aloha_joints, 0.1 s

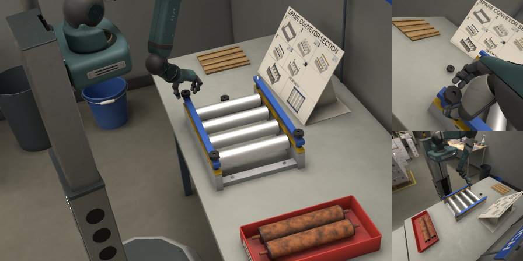R joints -20 76 131 -66 23, 372 144 136, -1 25 -97, 100 3 0, 47, tips 12 15 124, 24 78 125, 6 78 125. Torso joints 936. Base. Camera -207 -1425 1220, 28 75 -60, 89 -44 -12
[-0.351, 1.319, 2.284, -1.151, 0.410, 0.49, 0.012, 0.015, 0.124, 0.024, 0.078, 0.125, 0.006, 0.078, 0.125, 0.936, 0.000, 0.000, 0.000]

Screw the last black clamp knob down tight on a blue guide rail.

[-0.352, 1.295, 2.305, -1.148, 0.411, 0.54, 0.014, 0.013, 0.124, 0.024, 0.080, 0.125, 0.006, 0.081, 0.125, 0.936, 0.000, 0.000, 0.000]
